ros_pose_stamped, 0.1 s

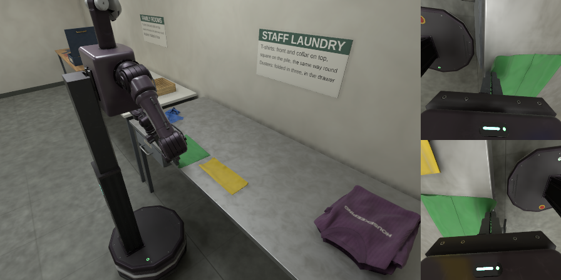R 251 -102 820, 27 17 -95, -96 0 -28, 2. L 256 110 821, 27 -18 -94, 96 0 28, 2. Base. Camera -227 -1152 1693, 48 69 -54, 81 -59 -4
right_pose: {position: {x: 0.2510, y: -0.1022, z: 0.8200}, orientation: {x: -0.707, y: 0.688, z: -0.037, w: 0.159}}
right_gripper: {position: 0.0019}
left_pose: {position: {x: 0.2556, y: 0.1096, z: 0.8210}, orientation: {x: 0.707, y: 0.687, z: 0.037, w: 0.162}}
left_gripper: {position: 0.0019}
base: {forward: 0.0000, left: 0.0000, turn_left: 0.000}

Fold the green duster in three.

right_pose: {position: {x: 0.2566, y: -0.1028, z: 0.8375}, orientation: {x: -0.706, y: 0.685, z: -0.048, w: 0.171}}
right_gripper: {position: 0.0039}
left_pose: {position: {x: 0.2632, y: 0.1090, z: 0.8385}, orientation: {x: 0.704, y: 0.687, z: 0.053, w: 0.169}}
left_gripper: {position: 0.0039}
base: {forward: 0.0001, left: 0.0001, turn_left: 0.000}
